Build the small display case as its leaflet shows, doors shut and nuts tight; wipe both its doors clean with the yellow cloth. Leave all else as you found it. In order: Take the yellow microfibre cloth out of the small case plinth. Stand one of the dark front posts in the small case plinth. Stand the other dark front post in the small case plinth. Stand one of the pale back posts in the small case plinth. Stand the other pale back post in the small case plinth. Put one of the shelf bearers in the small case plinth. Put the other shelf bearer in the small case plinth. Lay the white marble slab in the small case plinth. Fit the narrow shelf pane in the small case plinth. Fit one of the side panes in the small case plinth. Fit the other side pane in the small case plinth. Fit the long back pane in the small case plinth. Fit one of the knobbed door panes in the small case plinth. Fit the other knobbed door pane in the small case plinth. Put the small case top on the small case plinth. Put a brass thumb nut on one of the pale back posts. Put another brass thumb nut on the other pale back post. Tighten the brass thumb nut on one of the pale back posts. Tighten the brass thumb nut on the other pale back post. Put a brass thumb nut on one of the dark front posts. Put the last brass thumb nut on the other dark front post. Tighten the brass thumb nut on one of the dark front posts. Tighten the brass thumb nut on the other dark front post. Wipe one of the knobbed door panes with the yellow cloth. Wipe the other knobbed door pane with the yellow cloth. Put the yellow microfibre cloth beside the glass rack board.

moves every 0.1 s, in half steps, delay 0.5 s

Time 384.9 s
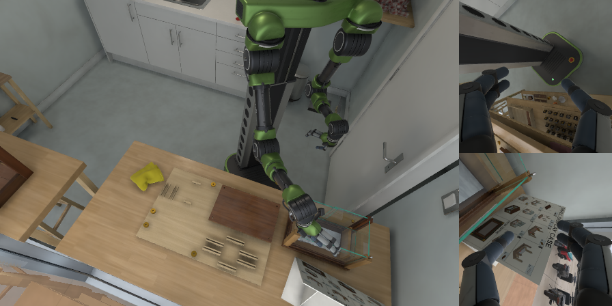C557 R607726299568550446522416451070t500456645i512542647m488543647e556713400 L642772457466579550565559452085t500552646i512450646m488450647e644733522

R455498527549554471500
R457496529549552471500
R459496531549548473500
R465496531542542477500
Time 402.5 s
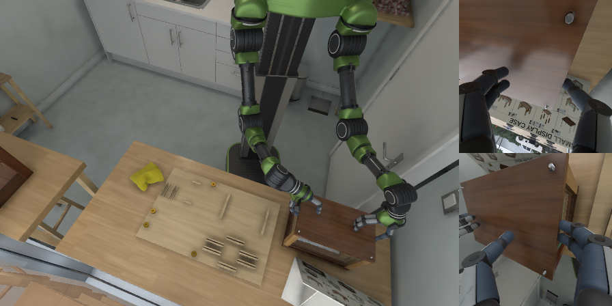C557 R601739338544584469416551519071t500456645i512544646m488543646e541719442 L661741317463591480588527461084t500551645i512450646m488450646e652697420

Rm500486499 L502496500t500482499
R496492506i500488499m500489499 Lt500486499
Ri500491499m500493499 Lt500489500
Ri500493499m500495500 Lt500492500
Ri500495499m500497500 Lt500494500
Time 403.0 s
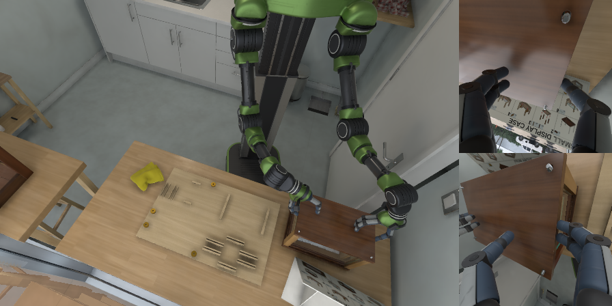C557 R600740338544584469416551518067t500456645i512540647m488540646e541719442 L662741317463591481588528460080t500547646i512450646m488450646e652697420

Ri500496499m500498500 Lt500495500
Ri500498499m500499500 Lt500497500
Ri500499499m500501500 Lt500498500
R498496504i500500499m500502500 L496496502t500499499
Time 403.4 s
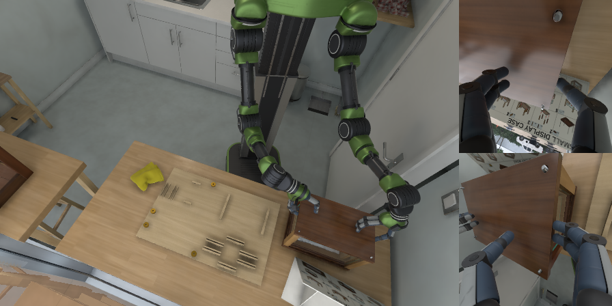C557 R598739339545584469416552518062t500456645i512535647m488535646e540720443 L663741316462590481587528460075t500542646i512450646m488450646e653696419

R494498504i500501500m500502500 L500496500t500500499
R492498506i500501500m500503500 L504496500t500501499
R490500506i500503501m500504500 L506496500t500502500
Ri500504500m500504500 Lt500505500
R494498504i500504500m500503500 Lt500506500
Ri500503500
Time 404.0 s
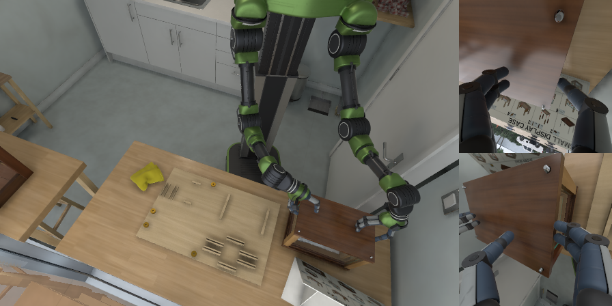C557 R599739339546583469417552517065t500456645i512537646m488538647e540720443 L663741316462590481587528460078t500545646i512450646m488450646e653696419

hold
hold
Lt500501500
hold
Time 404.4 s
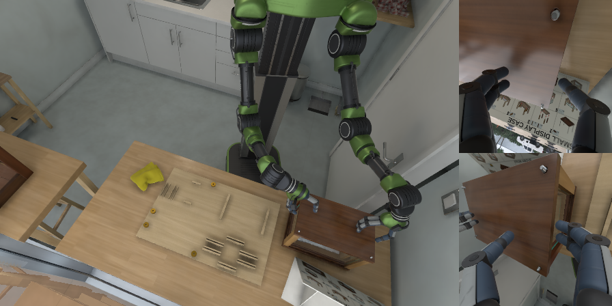C557 R597739339546583469417553517068t500456645i512540647m488541647e540720443 L663741316462590481587529460081t500548646i512450646m488450646e653695419

R498498502
R496498502 L496498504
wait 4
R496498504 L502496502
R492498506 L504496500
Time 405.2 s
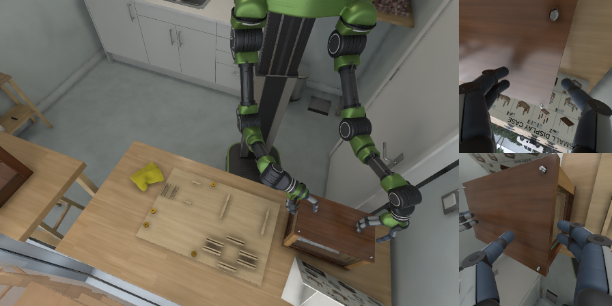C557 R597739339546583469417553517069t500456645i512542647m488542647e539720443 L663741316462590481587529460085t500551646i512450646m488450646e653695419

R490494506 L506492500
R492490504 L504488502
R496486504 L502484502
R498484502 L500482502
R498482502 L500482502
R498482502 L498482504
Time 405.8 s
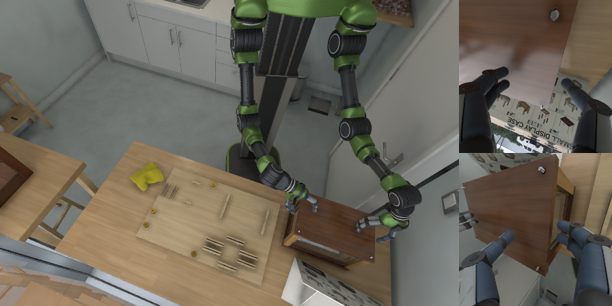C557 R597739340546583469417553517069t500456645i512542647m488542647e539720444 L664741316462590481587529460085t500551646i512450646m488450646e653695419

R498482504 L498482504
R500484504 L498484504
hold
hold
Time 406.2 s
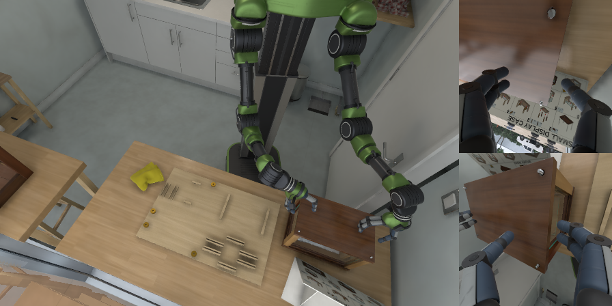C557 R596737340546583469417553517069t500456645i512542647m488542647e539720444 L664739315462590481587528460085t500551646i512450646m488450646e654694418

R498496502
hold
hold
R498486504 L500484502
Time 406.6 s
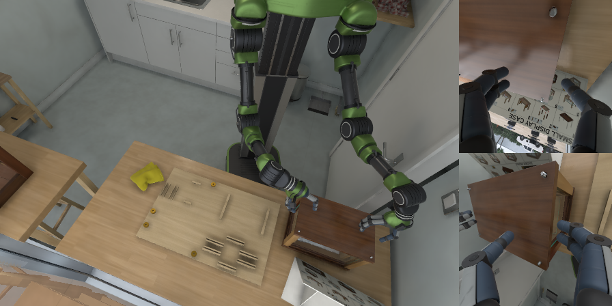C557 R596735340546583469417553518069t500456645i512542647m488542647e539720443 L664737316462590481587528460085t500551646i512450646m488450646e654693418

R498470504 L500468502
R498450504 L500446502
R494440504 L498436504
R476448503502502502500 L480438504500498504500
R454468501506506506500t500504500i500496500m500496500 L458450503502494510500
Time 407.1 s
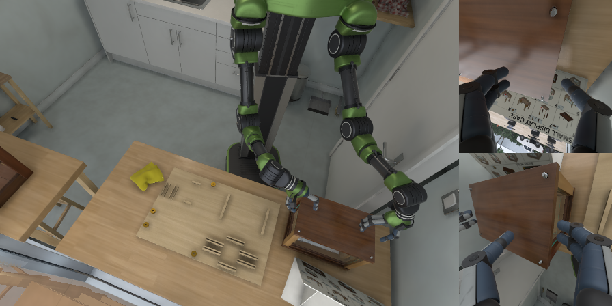C557 R596734340546583469417553517069t500456645i512542647m488542647e539720443 L664736316462590481587529460085t500551646i512450646m488450646e654693418

R426496500510510508500t500512500i500488500m500488500 L428468502504488518500
R402520500514514510500t500512500i500488500m500488500 L406480504503482524500
R376542501518516512500t500503500i500498500m500498500 L382488506505474530500
R358552505520518512500t500512497i500491498m500491498 L364492507507464536500t500496500i500505500m500504500
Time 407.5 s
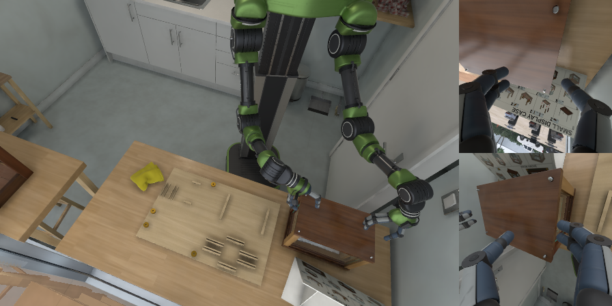C557 R595727340546583469417553517069t500456645i512542647m488542647e539719441 L664729315462590481587528460085t500551646i512450646m488450646e654692417

R344560509520520512500t500503499i500497499m500497499 L346494511511454540500t500488500i500512500m500512500
R338560513520522512500t500513497i500490498m500490498 L338494513515448544500t500488500i500512500m500512500
R334560517520524512500t500498501i500500501m500500501 L340494517517444542500t500488500i500512500m500512500
R334558521520524510500t500505500i500496500m500496500 L350496519519444540500t500488500i500512500m500512500
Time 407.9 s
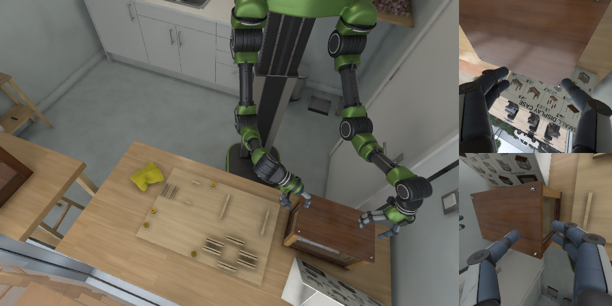C557 R584727340540587471416548525049t500466646i512532647m488533647e536719440 L653723315454586479586537466085t500552645i512450646m488450646e652691416

R333558527520524510500t500495502i500503501m500503501 L374496519517450534500t500488500i500512500m500512500
R335556531518524510500 L402496518515460526500t500496500i500503500m500503500
R335554535518526510500 L440496515510474516500t500487497i500510498m500510498
R337550537516526510500 L470498509t500497500i500502500m500502500
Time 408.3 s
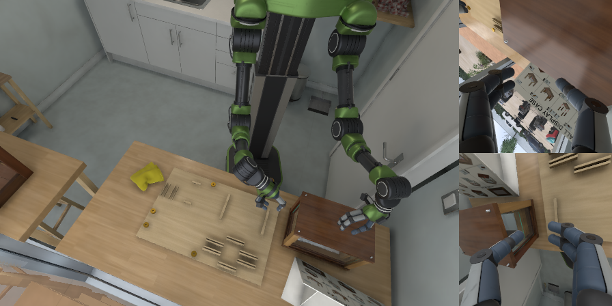C557 R559736340531592477416538539034t500475643i512526645m488526645e529720442 L629722316442576470581558491063t500541646i512460646m488460647e644694417

R337548541516528510500 Lt500489497i500509498m500509498
R337546545516528510500 Lt500503501i500500501m500500501
R337544549514528510500 Li500499501
R337542555514528510500 Lm500497501
